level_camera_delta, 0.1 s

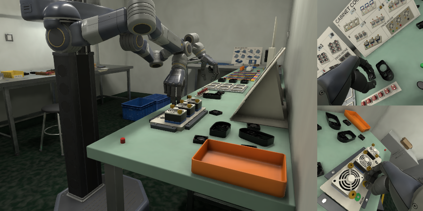R 79 222 880, 0 100 0, -34 0 -94, 5, tips 16 38 124, 24 58 125, 6 58 125, -9 40 63, -22 40 56. L 275 168 1206, 0 100 0, -88 0 47, 24, tips 15 -27 124, 23 -66 125, 6 -67 126, -10 -40 66, -22 -39 59. Base. Camera 267, 0 26 97, 100 0 0

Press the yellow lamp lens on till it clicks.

R500499501500500500514t499492501i500506501m500506501r500500501l500500501 L500500501500500500499t501499500i500500500m500500500r500500499l500500499
